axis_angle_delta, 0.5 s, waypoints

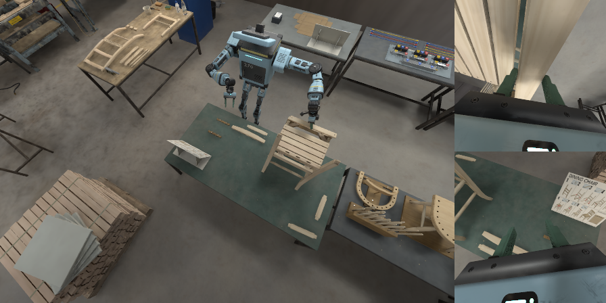R 569 -18 1097, 64 26 -72, 52 -84 15, 60. L 431 728 1085, 14 38 -92, -99 2 -14, 51. Base. Camera 1472 511 2402, -34 -23 -91, -47 88 -5

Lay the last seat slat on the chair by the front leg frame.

right position: 0.1 -0.1 0.0
left position: 1.6 -1.1 -2.6; rotation: 0.04 0.10 -0.99 1.4; gripper: 4.1
base: 0.0 0.0 0.0
